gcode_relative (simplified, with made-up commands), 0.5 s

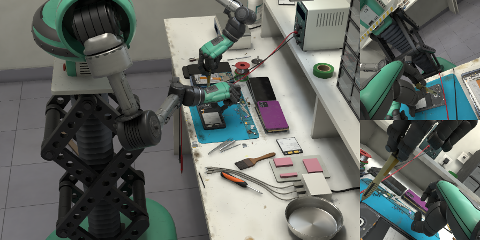R 429 51 816, 61 12 -79, 77 16 62, 16, tips 17 25 106, 17 68 107, 6 44 74, -10 41 66, -21 39 60. L 364 142 897, -4 1 -100, 98 20 -4, 5, tips 15 -36 124, 24 -55 125, 6 -58 125, -10 -43 56, -22 -42 51. Base. Camera 75 -1509 1888, 9 81 -58, 99 -12 -1

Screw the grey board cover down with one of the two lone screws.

T2 G91 G1 X-4.3 Y1.2 Z0.1 A0.2 B0.3 C57.4 S0.0
T2 M100 (thumb) -0.1 1.6 -0.6
T2 M100 (index) -0.4 0.6 0.0
T2 M100 (middle) 0.0 1.6 0.0
